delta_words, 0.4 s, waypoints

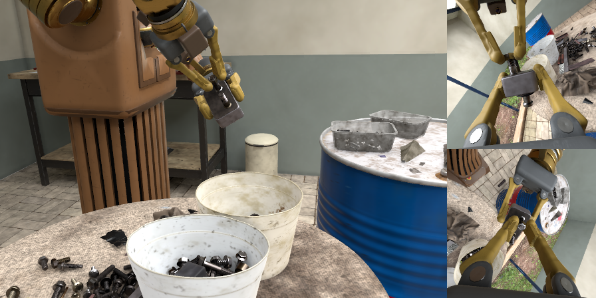R -24 93 653, 36 74 57, 79 -56 22, 13. L -9 138 665, 11 10 -99, -88 48 -5, 45. Camera 341, -1 32 95, 100 3 0

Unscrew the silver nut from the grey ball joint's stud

R left 2 near 1 tipnear 23 ccw 47 tipright 36 close 5 L up 3 away 1 tipaway 0 close 12
